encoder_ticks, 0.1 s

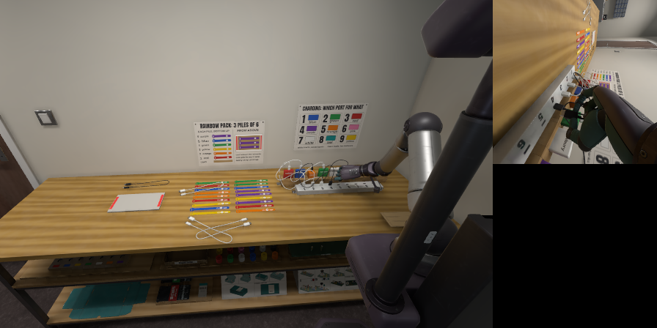R joints 15 56 0 88 -94 -55 -21, 664 14 101, 75 15 -64, -19 98 0, 5, tips 18 33 106, 20 60 108, 6 45 62, -10 43 56, -22 42 51. Torso joints 719. Base. Camera -392 493 823, 85 3 -52, 3 -100 0
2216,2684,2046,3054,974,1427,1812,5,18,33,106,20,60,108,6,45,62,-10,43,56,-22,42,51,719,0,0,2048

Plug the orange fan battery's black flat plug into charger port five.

2260,2744,2088,3023,1077,1422,1656,0,20,51,96,22,42,96,6,44,63,-10,42,56,-21,42,51,720,0,0,2048
